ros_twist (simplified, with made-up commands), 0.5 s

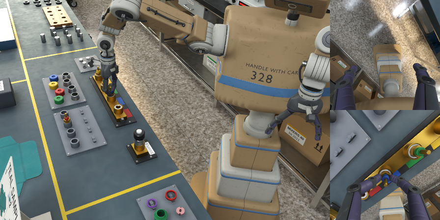R 11 -640 64, 0 0 -100, -99 15 0, 15, tips 0 -15 145, 0 17 146. L 282 31 193, 0 0 -100, 0 -100 0, 126, tips 0 75 146, 0 -74 147. Base. Camera 1032 -276 828, -77 -10 -63, -16 99 4

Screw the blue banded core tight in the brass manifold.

right_twist: {linear: {x: -0.001, y: 0.001, z: -0.001}, angular: {x: 0.00, y: -0.01, z: -1.57}}
right_gripper: {position: 0.000}
right_thumb: {thumb_x: 0.000, thumb_y: 0.003, thumb_z: -0.001}
right_index: {index_x: 0.000, index_y: 0.000, index_z: 0.000}
left_twist: {linear: {x: 0.000, y: 0.000, z: 0.000}, angular: {x: 0.00, y: 0.00, z: 0.00}}
left_gripper: {position: 0.126}
left_thumb: {thumb_x: 0.000, thumb_y: 0.000, thumb_z: 0.000}
left_index: {index_x: 0.000, index_y: 0.000, index_z: 0.000}
cmd_vel: {linear: {x: 0.000, y: 0.000}, angular: {z: 0.000}}
